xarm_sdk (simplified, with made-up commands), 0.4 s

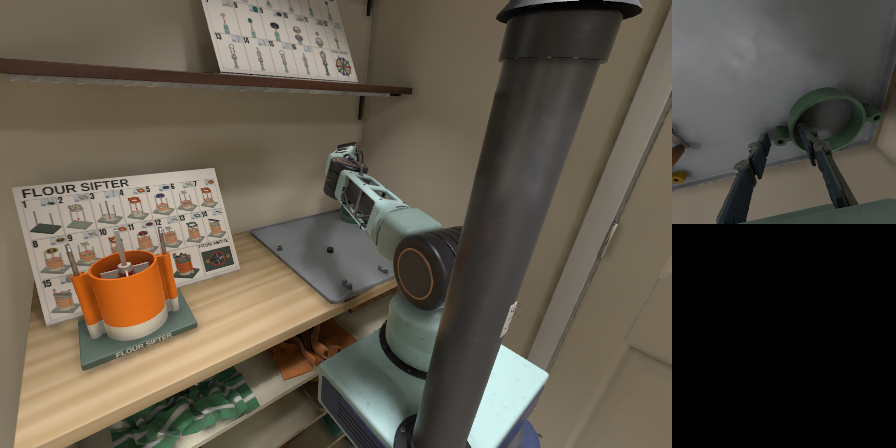R 632 -449 35, -1 -37 -93, 100 -1 0, 50. Base. Camera -167 374 499, 70 -59 -40, -63 -78 6
arm.set_servo_cartesian([631.9, -448.5, 34.8, -179.7, 22.0, 89.4])
arm.set_gripper_position(309)
base.move(0.0, 0.0, 0.0)

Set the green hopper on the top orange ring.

arm.set_servo_cartesian([631.8, -448.9, 34.9, -179.8, 21.9, 89.4])
arm.set_gripper_position(62)
base.move(-0.1, -0.1, 0.0)
